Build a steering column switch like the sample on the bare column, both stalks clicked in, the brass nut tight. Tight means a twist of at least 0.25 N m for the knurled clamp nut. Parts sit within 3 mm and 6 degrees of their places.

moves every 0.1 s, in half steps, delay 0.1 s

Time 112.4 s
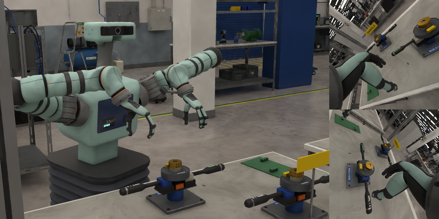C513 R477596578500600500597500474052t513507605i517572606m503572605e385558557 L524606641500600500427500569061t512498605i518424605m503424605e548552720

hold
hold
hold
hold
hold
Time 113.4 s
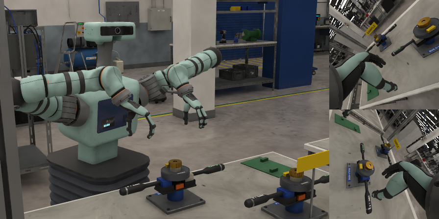C513 R477596578500600500597500474052t513507605i517572606m503572605e385558557 L524606641500600500427500568061t512498605i518424605m503424605e548552720

done
